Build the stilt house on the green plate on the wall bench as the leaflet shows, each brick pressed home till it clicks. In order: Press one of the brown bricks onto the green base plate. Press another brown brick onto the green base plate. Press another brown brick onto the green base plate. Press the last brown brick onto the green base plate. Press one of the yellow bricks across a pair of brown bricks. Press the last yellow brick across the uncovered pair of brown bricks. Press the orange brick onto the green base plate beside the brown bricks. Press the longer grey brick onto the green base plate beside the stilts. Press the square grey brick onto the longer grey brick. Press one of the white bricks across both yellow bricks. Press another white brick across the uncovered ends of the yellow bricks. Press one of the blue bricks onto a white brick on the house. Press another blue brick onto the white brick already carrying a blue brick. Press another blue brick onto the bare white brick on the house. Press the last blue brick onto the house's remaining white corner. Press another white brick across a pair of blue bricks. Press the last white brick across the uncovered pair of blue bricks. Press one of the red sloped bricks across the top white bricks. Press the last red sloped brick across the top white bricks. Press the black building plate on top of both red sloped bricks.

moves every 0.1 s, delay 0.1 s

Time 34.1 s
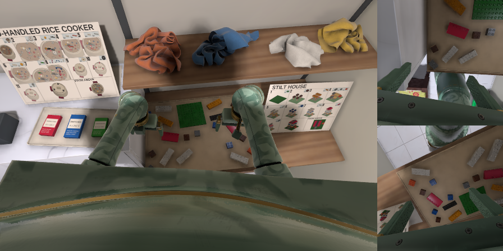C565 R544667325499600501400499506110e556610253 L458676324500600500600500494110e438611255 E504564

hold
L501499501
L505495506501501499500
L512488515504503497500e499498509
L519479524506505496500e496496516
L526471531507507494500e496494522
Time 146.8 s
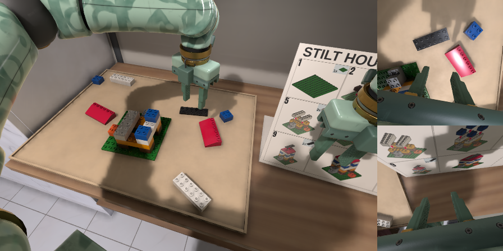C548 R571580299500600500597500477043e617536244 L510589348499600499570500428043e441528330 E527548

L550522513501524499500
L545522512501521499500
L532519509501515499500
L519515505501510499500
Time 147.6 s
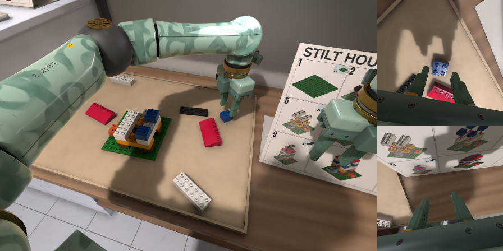C548 R571581299500600500597500477043e617536244 L532600354500600500541500409043e464539329 E527548

L499505500
L499510500
L500514500
L500515500
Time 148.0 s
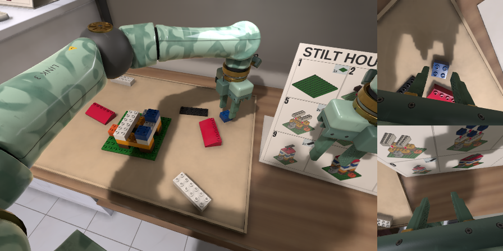C548 R571581299500600500597500477043e617536244 L531603354500600500541500409043e463540329 E527548

L500511499
L500506499500500500460
L499502500500500500460
L499500500500500500469
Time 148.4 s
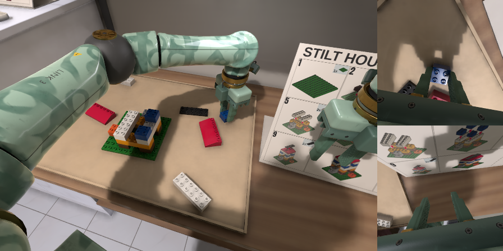C548 R571581299500600500597500477043e617536244 L532607354500600500541500409030e464543329 E527548

hold
L499498499
L492486498501502500500e491488502
L483471497501505500500
L468464494500509500500
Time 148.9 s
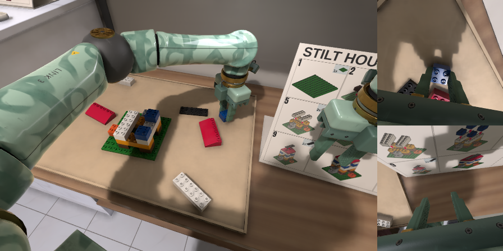C548 R571581299500600500597500477043e617536244 L530605354500600500540500408030e462541329 E527548

L454466491499512500500
L444468490499514500500
L438471489499516501500
L436475489499517501500
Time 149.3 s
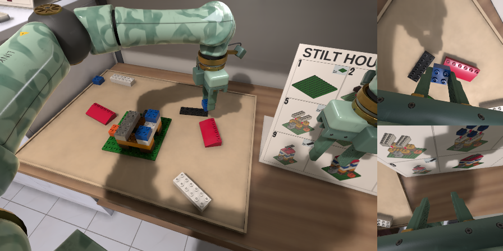C548 R571581299500600500597500477043e617537244 L509589350501600501521501402030e434532330 E527548

L436480489499516501500
L435486488499517501500
L437492488499517501500
L441499490500515501500
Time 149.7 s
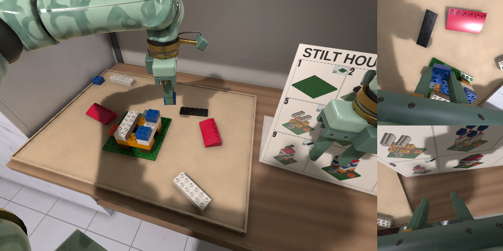C548 R571581299500600500597500477043e617537244 L485582346501600501499501400030e415532324 E527548

L447506491500513501500
L462515493499510501500
L476520496499507501500
L489514498
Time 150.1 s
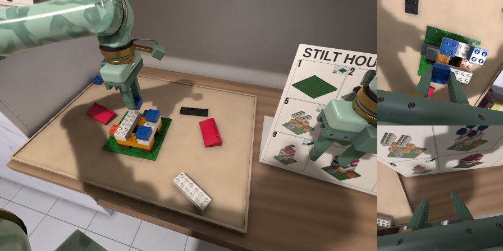C548 R571581299500600500597500477043e618537244 L463585342501600500480500402030e396536314 E527548

L496504499
hold
hold
L500502500
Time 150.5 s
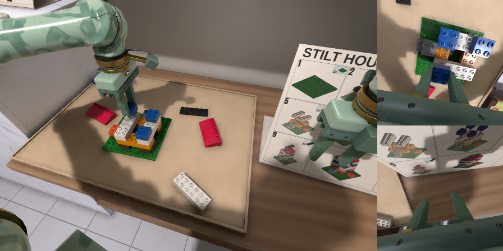C548 R571581299500600500597500477043e617537244 L460588342500600500477500403030e394537312 E527548

L501505501
L500505500
L500504500
L500504500
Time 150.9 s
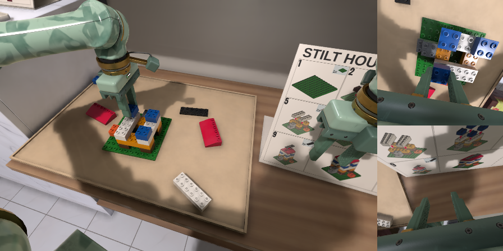C548 R571581299500600500597500477043e617537244 L460590342500600500477500403030e394538312 E527548

L500506500
L499508499499500500500
L499511499
hold
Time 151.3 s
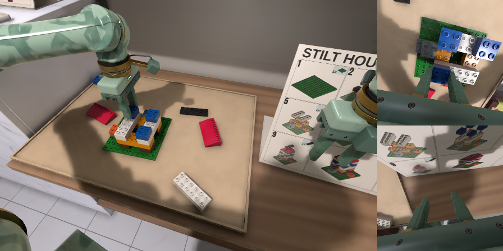C548 R571581300500600500597500477043e617537245 L460592342500600500477500403030e394538312 E527548

L499510499
hold
hold
L499505499
L499500499500500500513
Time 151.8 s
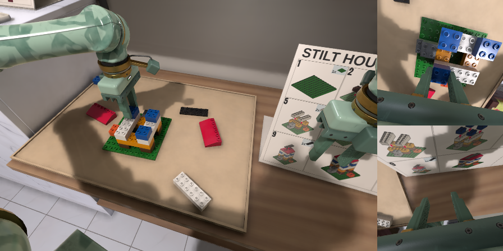C548 R571581300500600500597500477043e617537245 L460592342500600500477500403030e394538312 E527548

hold
L500499499
hold
L500497500
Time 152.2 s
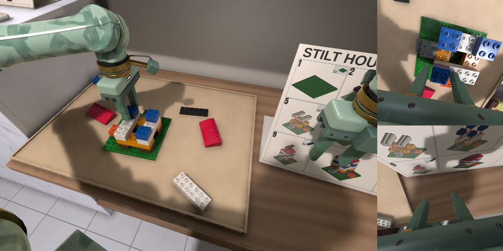C548 R571581299500600500597500477043e617536244 L460591342500600500477500403043e394538312 E527548

L499488501
L496479504501500501500
L488479513501500504500
L480485524502501507500
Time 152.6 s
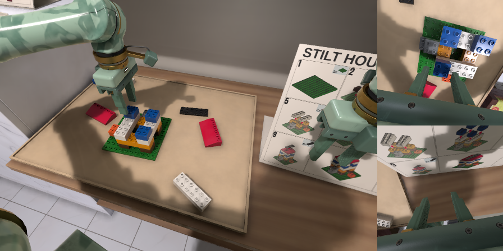C548 R571581299500600500597500477043e617536244 L459586344499600501477500403043e394537312 E527548

L471494537503501510500
L463502545503501512500
L459508549503502514500
L458512550504502515500
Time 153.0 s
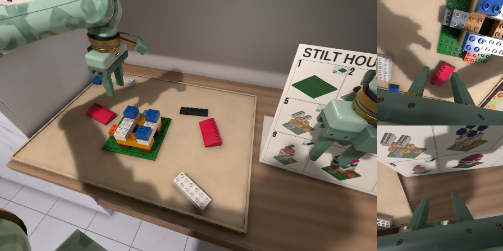C548 R571581299500600500597500477043e618537244 L443585363481598504475499403043e397536315 E527548

L458514551505502514500e513505510
L458515551505502514500e515506510
L458515550505502514500
L459516549506502514500
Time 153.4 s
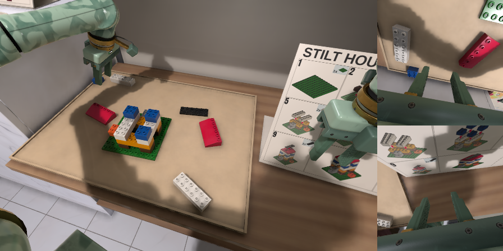C548 R571581299500600500597500477043e618536244 L427590383464593509473499404043e402538318 E527548

L462516547506502514500
L466514542505502512500
L475512530504502509500
L485509518503502506500
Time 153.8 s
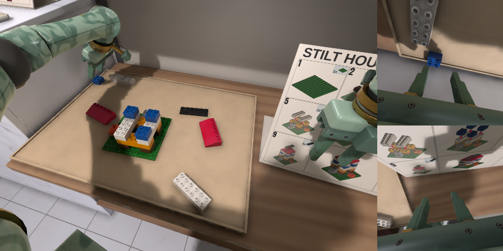C548 R571581299500600500597500477043e617536244 L410597402448584515471499404043e416545325 E527548

L493504509
L498501503
L500500501501500501500
L500500500
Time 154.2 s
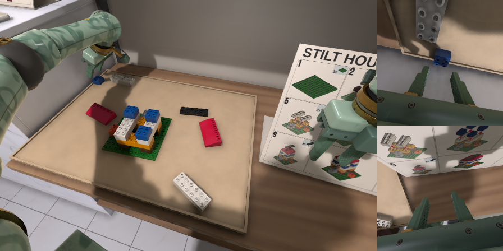C548 R571581299500600500597500477043e617536244 L408599405446582517470500405043e419546326 E527548

hold
hold
Le500493501
hold
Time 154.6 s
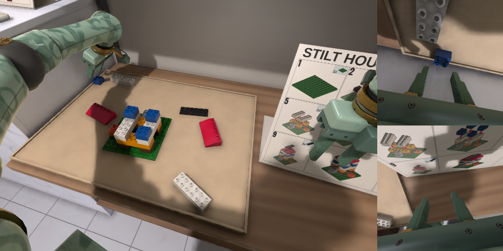C548 R571581299500600500597500477043e618536244 L409599405445582517470500405043e419546326 E527548

Le501489501
Le502487501
Le503488501
Le503490501
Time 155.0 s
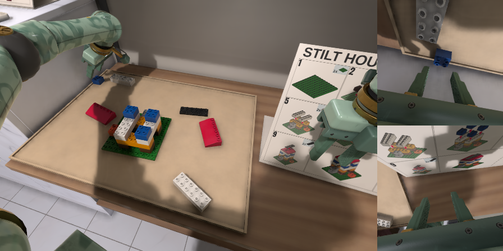C548 R571581299500600500597500477043e617536244 L408599405445582517470500404043e420540327 E527548

L500499500
hold
hold
hold
L500505500
